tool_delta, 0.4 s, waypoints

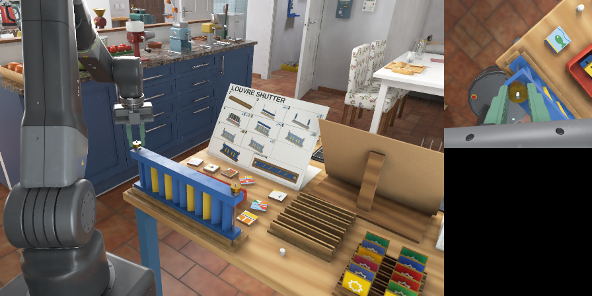R -255 450 919, 0 100 0, 96 0 28, 24. Base. Camera 1429, 1 45 89, 100 -3 0

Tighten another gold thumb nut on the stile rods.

R500500500500500495515 B500500500
